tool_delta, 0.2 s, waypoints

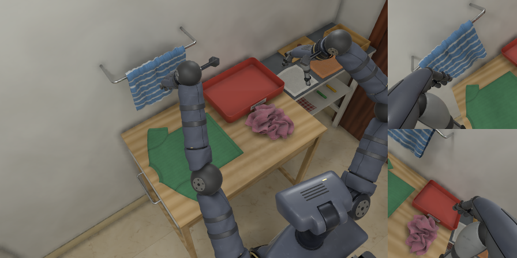R 299 825 814, 0 100 0, -55 0 84, 96, tips 15 -12 123, 21 106 124, 4 106 125, -13 107 122, -28 104 102. L -110 818 732, 0 100 0, 55 0 -84, 96, tips 15 12 123, 21 -106 124, 4 -106 125, -13 -107 122, -28 -104 102. Base. Camera 2099, -7 81 58, 100 8 0

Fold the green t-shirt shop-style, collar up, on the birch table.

R500499500 L500501500 B500500500
